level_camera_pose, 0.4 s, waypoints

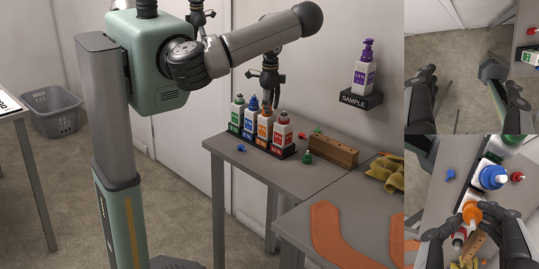R 229 699 1471, 0 100 0, 36 0 93, 30, tips 0 -23 145, 23 19 146, 0 25 147, -23 18 145. L -36 563 1848, 0 100 0, 48 0 -88, 126, tips 0 76 145, 23 -74 147, 0 -74 147, -23 -74 147. Base. Camera 1720, -2 48 88, 100 3 0
R557675618500600500536500593030t500500500i500500500m500500500r500500500 L491641712500600500548500412126t500500500i500500500m500500500r500500500 B500500500

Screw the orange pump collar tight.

R557675618500600500577500564016t500501500i500499500m500499500r500502501
